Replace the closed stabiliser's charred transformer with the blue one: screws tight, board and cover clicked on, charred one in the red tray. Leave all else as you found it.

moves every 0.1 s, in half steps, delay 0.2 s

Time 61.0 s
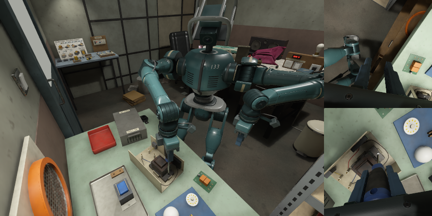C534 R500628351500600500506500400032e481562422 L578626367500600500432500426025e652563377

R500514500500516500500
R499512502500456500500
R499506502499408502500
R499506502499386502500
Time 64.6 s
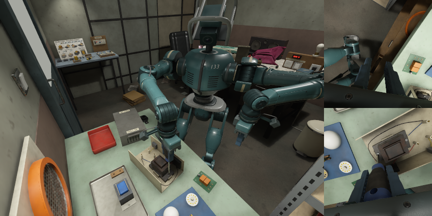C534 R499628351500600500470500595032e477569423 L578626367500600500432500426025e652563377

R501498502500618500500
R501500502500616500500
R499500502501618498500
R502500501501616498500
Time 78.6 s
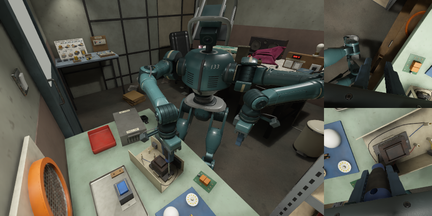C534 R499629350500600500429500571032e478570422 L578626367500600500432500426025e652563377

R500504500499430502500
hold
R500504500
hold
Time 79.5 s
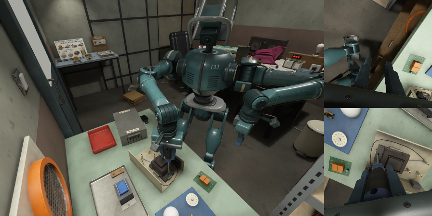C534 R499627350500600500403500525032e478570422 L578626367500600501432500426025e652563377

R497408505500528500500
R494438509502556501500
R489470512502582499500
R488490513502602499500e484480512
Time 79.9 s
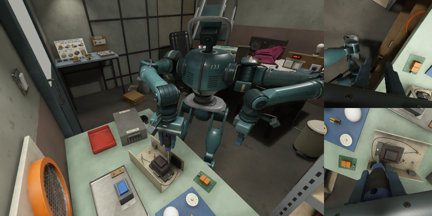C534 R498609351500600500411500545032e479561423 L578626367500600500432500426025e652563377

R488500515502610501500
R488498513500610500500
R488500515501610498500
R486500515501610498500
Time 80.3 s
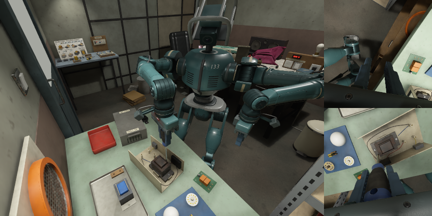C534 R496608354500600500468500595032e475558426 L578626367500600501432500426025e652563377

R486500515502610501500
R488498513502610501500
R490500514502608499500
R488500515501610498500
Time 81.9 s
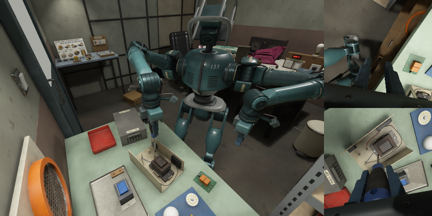C534 R485608367500600500518500402032e465544439 L578626367500600501432500426025e652563377

R494550507500550500500
R499566502500518500500
R500556500
R500538500e502510492
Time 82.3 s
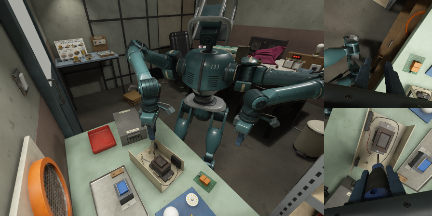C534 R483618368499600499478499402032e464545439 L578626367500600501432500426025e652563377

R500516500
hold
hold
hold
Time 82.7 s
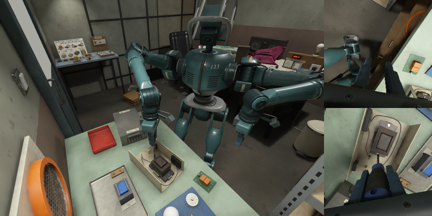C534 R483623369499600499478499402032e464547438 L578626367500600500432500426025e652563377

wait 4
R496512501
R493524502502500499500
R493528502
R496524501
R499520502
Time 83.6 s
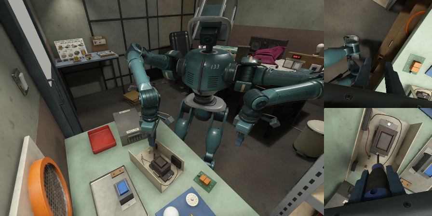C534 R482626369500600501478501402032e463549438 L578626367500600500432500426025e652563377

R501516502500492500500
R500508500500452500500
R500508500500408500500
R498508501498388499500
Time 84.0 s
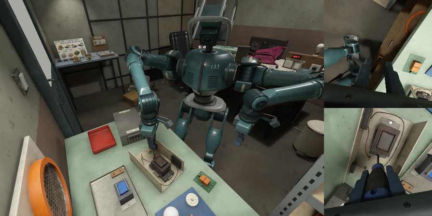C534 R482629369500600500485500401032e463551437 L578626367500600500432500426025e652563377

R498508501498384501500
R498508501498382501500
R498508499498380501500e489516501
R496506499498380501500e491512502
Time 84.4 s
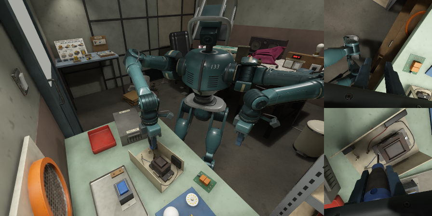C534 R482630369500600500562500421032e459555438 L578626367500600500432500426025e652563377

R496506499498382501500
R496506499498380501500
R496506499498382501500
R496506499498382501500
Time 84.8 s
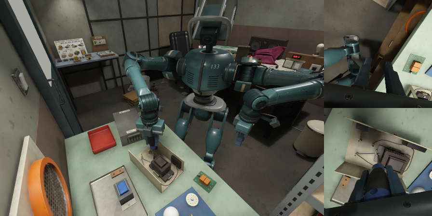C534 R482630370500600500600500497032e457558438 L578626367500600500432500426025e652563377

R497506497498382501500
R497506497498382501500e496510501
R497506497498380501500
R499506498498382501500
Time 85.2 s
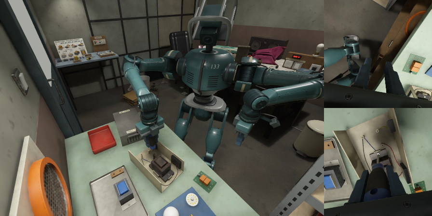C534 R482630370500600500566500576032e456561439 L578626367500600500432500426025e652563377

R499506496498382501500
R499506496498384501500
R499506496498382499500
R499506498498382499500e498508499
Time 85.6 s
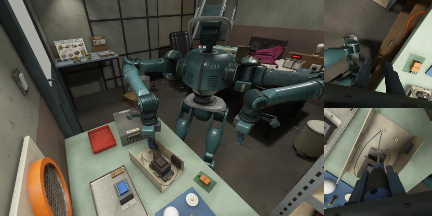C534 R481630369500600500484500599032e455564439 L578626367500600500432500426025e652563377

R501506498498382501500
R502506499498380501500
R501506498498390501500
R501506498498432499500
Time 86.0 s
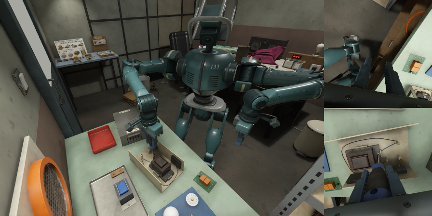C534 R482629369500600500414500551032e455566438 L578626367500600500432500426025e652563377

R501506498500474500500
hold
hold
R500498500
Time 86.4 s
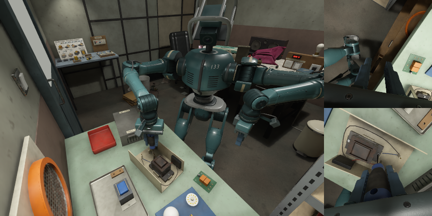C534 R482629369500600501401500512032e455567438 L578626367500600500432500426025e652563377

R498490499498508499500
R498488499500548500500
R500492500500592500500e501484502
R499498502500614500500e501482502
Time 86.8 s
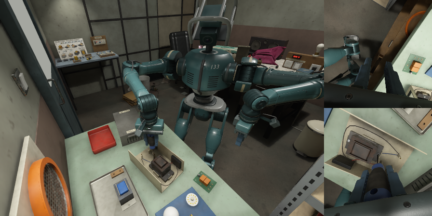C534 R481628369500600500402500518032e455566439 L578626367500600501432500426025e652563377

R499500502500616500500
R498500501501618498500
R499500502501618498500
R499498502502618499500
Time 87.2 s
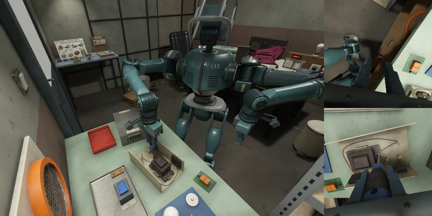C534 R481628369500600499447500585032e455564439 L578626367500600501432500426025e652563377

R499498502502616501500e506482500
R500500500500616500500
R502500501500616500500
R502500501501616498500
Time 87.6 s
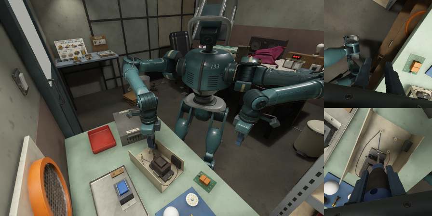C534 R481628369500600500532500595032e456561439 L578626367500600501432500426025e652563377

R501500502501618498500e506482502
R501500502502618501500
R502498501502618501500
R502498499500616500500
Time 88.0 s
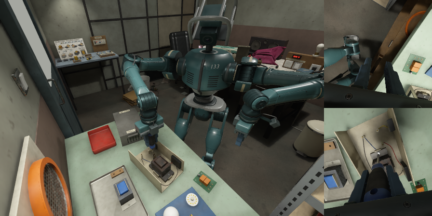C534 R481628370500600500593500537032e457558439 L578626367500600501432500426025e652563377

R502500501500616500500
R504500501501618498500
R502500499502616499500e513482497
R501498498502616501500
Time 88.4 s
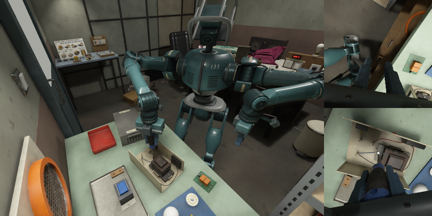C534 R482628370499600500588500452032e459555439 L578626367500600500432500426025e652563377

R501498498502618501500
R501500498500618500500
R501500498500610500500
R500500500500568500500
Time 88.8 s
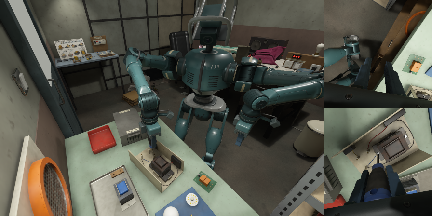C534 R482628369500600501519501402032e462551438 L578626367500600500432500426025e652563377

R500498500500526500500
R500500500
hold
hold
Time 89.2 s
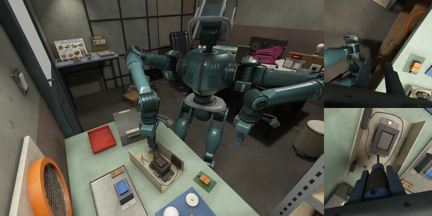C534 R482628369500600500478500403032e463550438 L578626367500600501432500426025e652563377

hold
R499508502
R499514502498492499500
R499512502498450499500
R499504502500406500500
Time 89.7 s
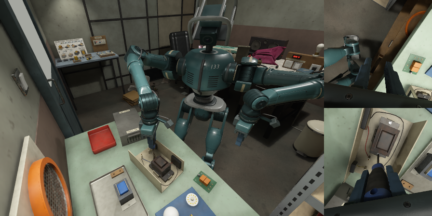C534 R482629369500600500480500402032e462550438 L578626367500600501432500426025e652563377

R498504501500386500500
R498504501500384500500
R498504501498382499500
R498504501498380499500
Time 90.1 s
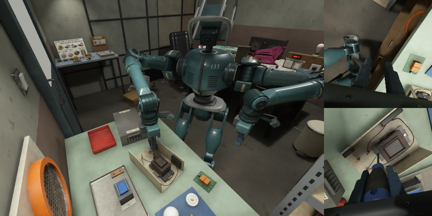C534 R482629369500600500553500415032e460554438 L578626367500600500432500426025e652563377

R498504501500382500500
R498504499499382502500e496512499
R498504499499382502500
R498504499499380502500
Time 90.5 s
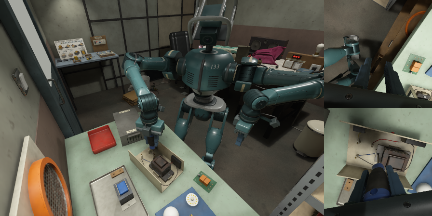C534 R482629370500600500599500487032e458558439 L578626367500600500432500426025e652563377

R496504499498380499500
R496504499498382499500
R496504499498382501500e496508501
R498504499499382502500
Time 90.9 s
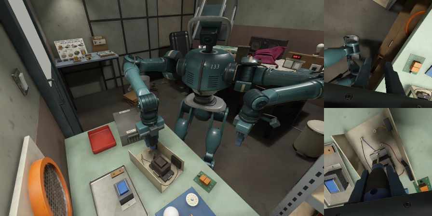C534 R482629370500600500573500568032e456562439 L578626367500600500432500426025e652563377

R499504498499382502500
R499504498498382501500
R499504498498382499500
R499504498498380501500
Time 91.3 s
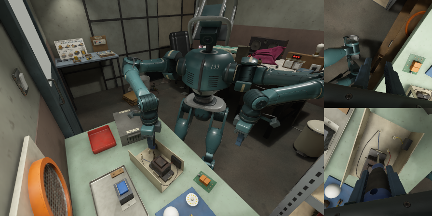C534 R482629369500600500496500600032e455564439 L578626367500600500432500426025e652563377

R501504498498382501500e498508499
R501504498498382501500
R501504498500380500500
R501504498500390500500
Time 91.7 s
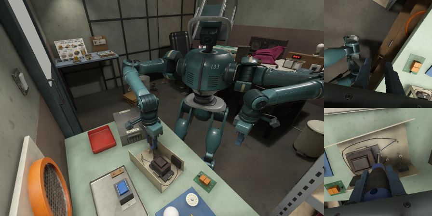C534 R482629369500600500420500560032e455566439 L578626367500600500432500426025e652563377

R500496500498432499500
R500490500498482499500
R498488499500542500500
R498494499502592501500e504484501
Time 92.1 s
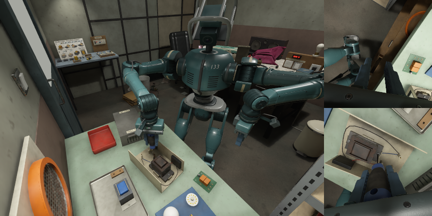C534 R482629369500600500401500514032e454567439 L578626367500600501432500426025e652563377

R498498501502614501500
R499500502500616500500
R500500500500616500500
R499500502501618498500
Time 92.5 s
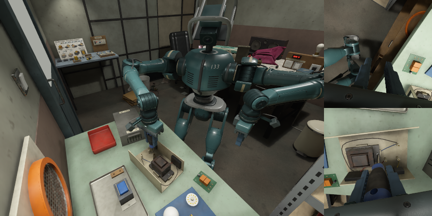C534 R481628369499600500438500578032e455565439 L578626367500600500432500426025e652563377

R499498502501618498500e504482499
R499498502500616500500
R500498500500618500500
R501502502502616499500
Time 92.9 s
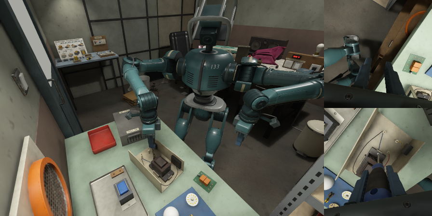C534 R481628369500600500521500598032e456561439 L578626367500600500432500426025e652563377

R502500501502616499500
R502500501500618500500
R502498501500616500500e508478500
R501498502502616501500
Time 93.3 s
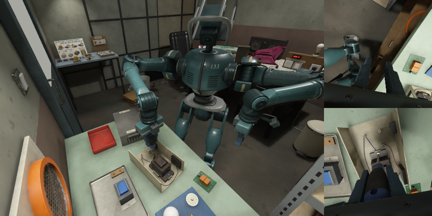C534 R481628369500600500589500547032e456560439 L578626367500600501432500426025e652563377

R502498501502616501500
R502500501500618500500
R502500499500618500500
R502500499501616498500
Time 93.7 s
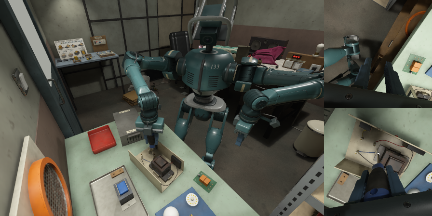C534 R482628370500600500593500462032e458556439 L578626367500600501432500426025e652563377

R501500498501616498500
R500500500502616501500
R500500500502618501500e518476496
R501500498500610500500
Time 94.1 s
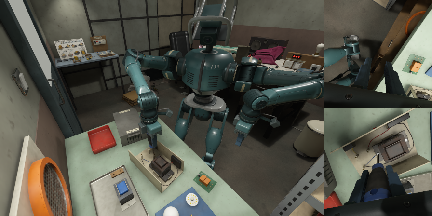C534 R482628370500600500530500405032e460553438 L578626367500600500432500426025e652563377

R501506498500570500500
R500514500500518500500
R499512502500454500500
R499504502500406500500
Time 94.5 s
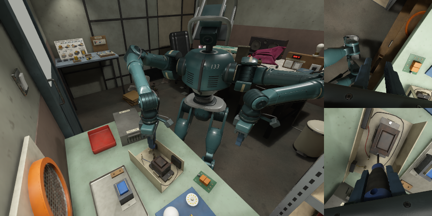C534 R482629369500600500480500402032e462550438 L578626367500600500432500426025e652563377

R499504502500388500500
R498504501500384500500
R498504501500380500500
R498504501500380500500e491516502
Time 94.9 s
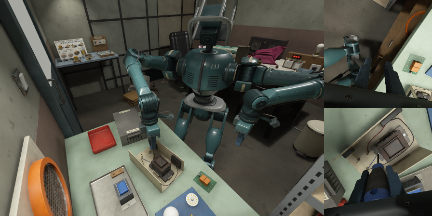C534 R482629369500600500553500415032e460554438 L578626367500600500432500426025e652563377

R498504501498380499500
R498504501498380499500
R498504501499380502500
R498504499499380502500
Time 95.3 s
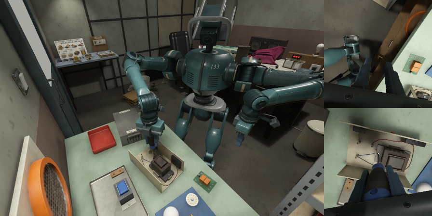C534 R482629370500600500599500486032e458558439 L578626367500600500432500426025e652563377

R496504499500382500500e496512499
R496504499500382500500
R496504499498380501500
R498504499498380501500
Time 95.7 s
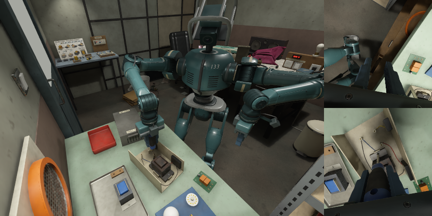C534 R482629369500600501574500567032e457561438 L578626367500600500432500426025e652563377

R496504499498380499500
R499504498499380502500
R499504498499382502500e498510501
R499504498498382501500
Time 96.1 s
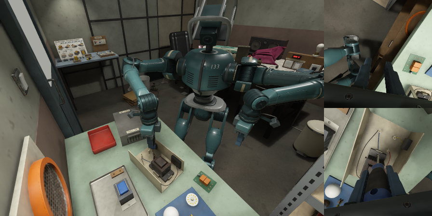C534 R482629369500600500495500600032e455564439 L578626367500600500432500426025e652563377

R499504498498382499500
R499504498498380501500
R501504498498380501500e498506499
R501504498498388501500
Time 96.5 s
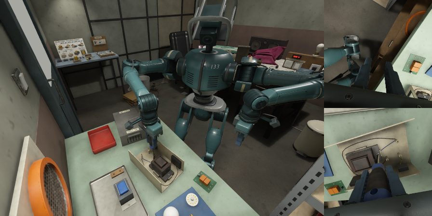C534 R482629369500600500420500561032e455566439 L578626367500600500432500426025e652563377

R500496500500432500500
R498490499500474500500
R498488499
hold
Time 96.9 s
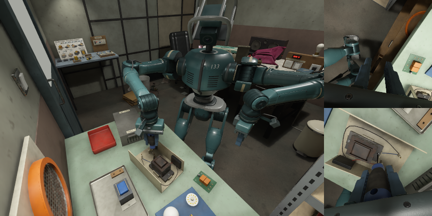C534 R482629369500600500401500511032e455566439 L578626367500600501432500426025e652563377

hold
hold
R500500500500550500500
R500500500500598500500
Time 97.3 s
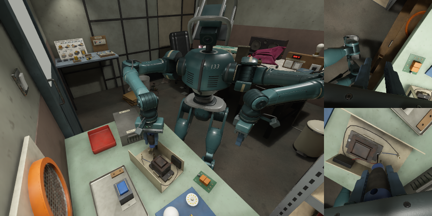C534 R482628369500600500401500511032e455566439 L578626367500600501432500426025e652563377

R500500500500616500500
R499500502501616498500e502488501
R499498502501616498500
R498498501500616500500
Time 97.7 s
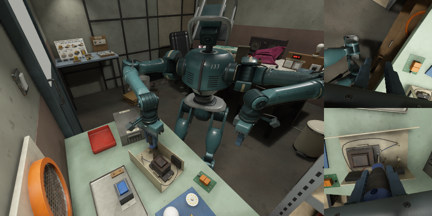C534 R481628369500600500438500578032e455565439 L578626367500600501432500426025e652563377

R499500502502616501500
R499500502501618498500e504484499
R500500500501618498500
R502498501500618500500
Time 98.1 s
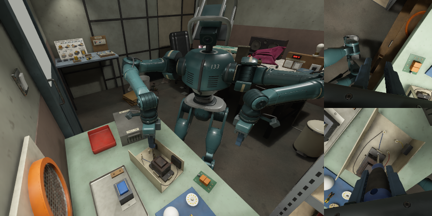C534 R481628369500600500521500598032e456562439 L578626367500600501432500426025e652563377

R502498501502614501500
R501500502500616500500
R501500502500618500500e506482502
R501500502501618498500
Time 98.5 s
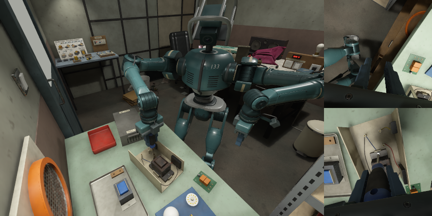C534 R481628369500600500588500547032e457559439 L578626367500600501432500426025e652563377

R502498499501616498500
R502500501502616499500
R501500498502618501500
R501500498502618501500e513480497
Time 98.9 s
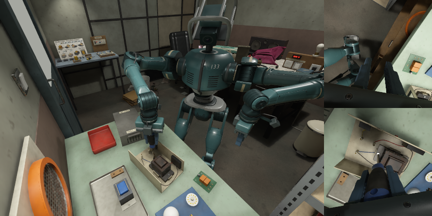C534 R482628370501600500593500463032e458556439 L578626367500600501432500426025e652563377

R502500499500618500500
R502498499500616500500
R500500500502618499500
R501500498501610498500
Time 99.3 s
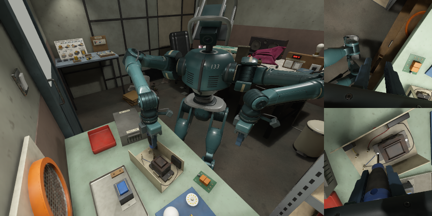C534 R482628369500600500530500405032e460552438 L578626367500600500432500426025e652563377

R500508500500568500500
R500514500500516500500e507498496
R500510500500454500500
R500504500499408502500
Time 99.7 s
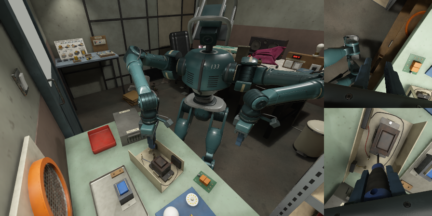C534 R482629369501600500480500402032e462550438 L578626367500600501432500426025e652563377

R499504502500388500500
R498504501498380499500
R498504501498380499500
R498504501500380500500
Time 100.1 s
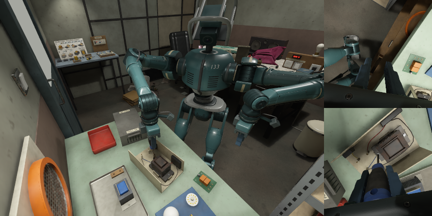C534 R482629369500600500553500415032e460554438 L578626367500600500432500426025e652563377

R498504501499380502500e491514502
R498504501498382499500
R496504501498380499500
R496504499499380502500
